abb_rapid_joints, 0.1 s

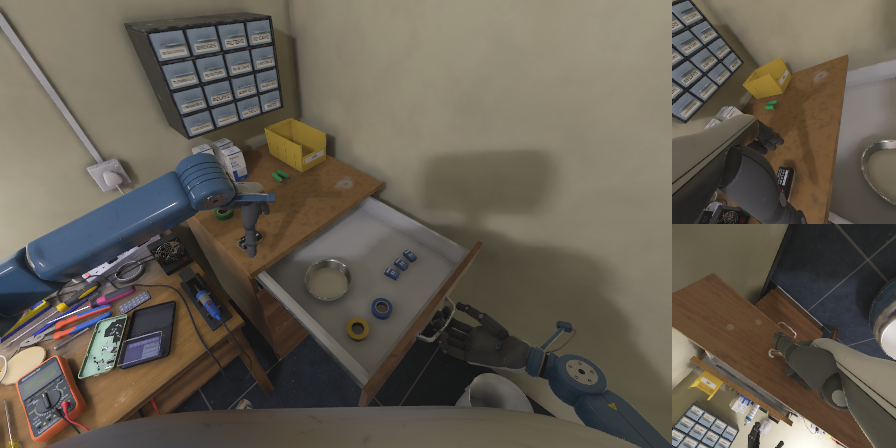R joints -39 41 10 118 -62 37 -88, 495 -316 103, 61 70 37, 24 28 -93, 0, tips 91 136 113, 33 114 149, 7 120 158, -19 112 150, -45 97 129. L joints 53 51 -55 126 41 -89 61, 668 210 222, 0 0 -100, -100 0 0, 136, tips 21 15 175, 30 -148 177, 6 -149 178, -18 -150 173, -40 -147 146. Torso joints 391. Camera 138 -2 749, 72 -1 -69, -2 -100 0
T_ROB_R: MoveAbsJ [-38.5,41.0,10.5,118.1,-62.2,37.3,-87.7], vmax, fine, tool0;
T_ROB_R: g_MoveTo 0.0;
T_ROB_R: Set_thumb [91.1,135.7,113.0];
T_ROB_R: Set_index [32.9,113.7,148.6];
T_ROB_R: Set_middle [6.9,119.6,157.7];
T_ROB_R: Set_ring [-19.3,111.8,149.8];
T_ROB_R: Set_little [-45.4,97.1,129.0];
T_ROB_L: MoveAbsJ [53.3,50.8,-55.0,125.7,40.9,-89.4,60.9], vmax, fine, tool0;
T_ROB_L: g_MoveTo 136.3;
T_ROB_L: Set_thumb [21.3,15.4,175.3];
T_ROB_L: Set_index [29.9,-148.5,177.0];
T_ROB_L: Set_middle [5.7,-149.0,177.9];
T_ROB_L: Set_ring [-17.8,-149.8,172.7];
T_ROB_L: Set_little [-39.9,-147.0,145.9];
Set_torso [391.3];

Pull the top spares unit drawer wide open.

T_ROB_R: MoveAbsJ [-40.1,40.1,12.7,117.8,-60.6,39.1,-89.1], vmax, fine, tool0;
T_ROB_R: Set_thumb [91.6,136.2,113.4];
T_ROB_R: Set_index [32.7,113.8,149.4];
T_ROB_R: Set_ring [-18.1,104.6,149.1];
T_ROB_R: Set_little [-45.2,97.9,129.7];
T_ROB_L: MoveAbsJ [53.3,50.8,-55.0,125.7,40.9,-89.4,60.8], vmax, fine, tool0;
